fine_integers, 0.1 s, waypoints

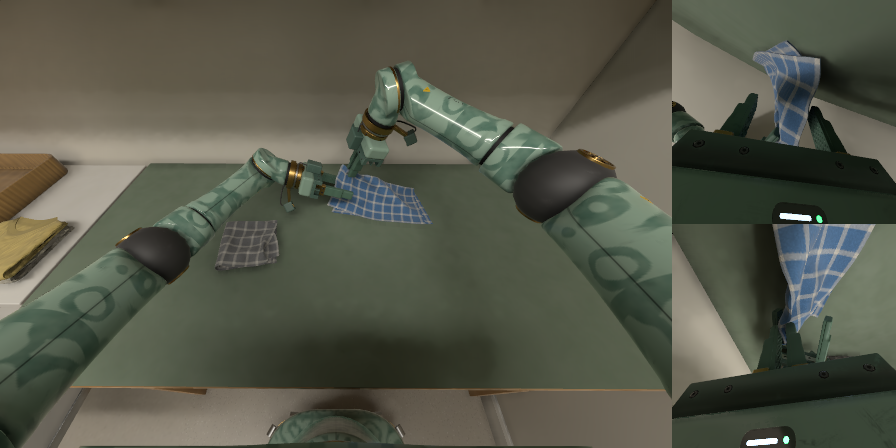R 668 -41 901, 14 32 -94, -96 -20 -21, 8. L 649 -25 856, 2 -95 -32, 96 11 -27, 67. Base. Head 0 50. Camera 195 0 1252, 64 0 -77, 0 -100 0
66771,-4096,90066,-21951,17294,1303,809,64911,-2512,85624,12387,17005,-11943,6697,0,0,0,4,8743

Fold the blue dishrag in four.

66753,-4150,90076,-21855,17417,1310,487,64911,-2515,85611,12383,17012,-11942,6698,-9,1,-7,53,8703
